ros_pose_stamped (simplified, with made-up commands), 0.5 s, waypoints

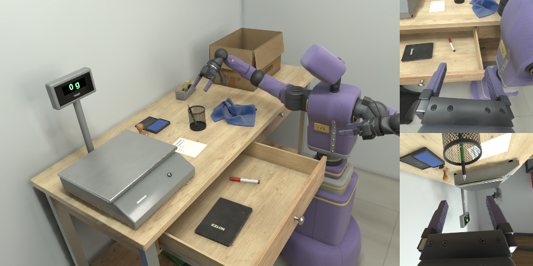R 238 -556 363, 76 -19 -62, 24 97 0, 68. L 258 103 329, -5 -91 -41, -99 11 -13, 68. Camera 1407 330 1021, -67 -52 -53, -57 81 -8
right_pose: {position: {x: 0.2385, y: -0.5564, z: 0.3633}, orientation: {x: 0.111, y: 0.894, z: -0.052, w: 0.431}}
right_gripper: {position: 0.0679}
left_pose: {position: {x: 0.2578, y: 0.1035, z: 0.3287}, orientation: {x: 0.534, y: -0.650, z: 0.400, w: 0.364}}
left_gripper: {position: 0.0680}

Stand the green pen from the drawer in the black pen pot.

finished: true
